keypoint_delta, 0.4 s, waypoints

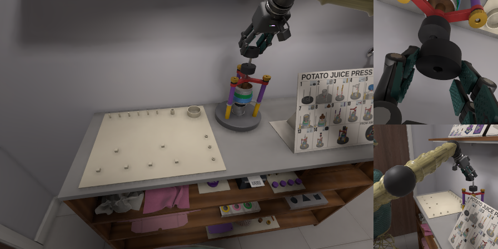R 231 189 639, -8 82 56, -99 -1 -13, 56. Base. Head -3 41. Camera 526, 0 66 75, 100 0 0

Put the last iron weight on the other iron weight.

R511514520489498501512498503 B500500500
